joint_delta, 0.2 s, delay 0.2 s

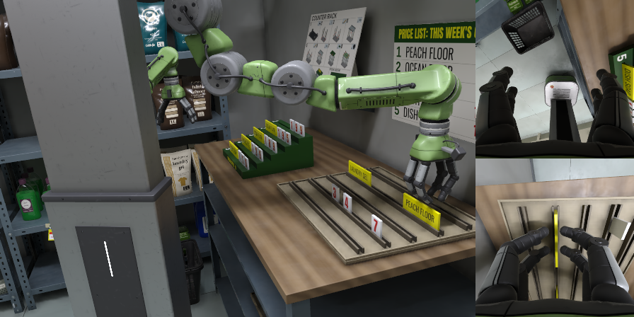R joints 96 23 45 25 143 113 -67, 23 -736 97, 0 0 -100, -41 91 0, 16, tips 19 -16 146, 18 16 146, -18 17 147, -18 -16 147. L joints -10 47 -4 66 55 -142 155, 639 102 167, 0 0 -100, 0 -100 0, 126, tips 18 74 147, 18 -74 147, -18 -74 147, -18 74 147. Torso joints 793. Base. Camera -892 -499 503, 93 22 -31, 20 -98 -9

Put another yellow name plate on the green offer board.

R501498462512527452523496t500503500i500497500m500496500r500504500 B500500500
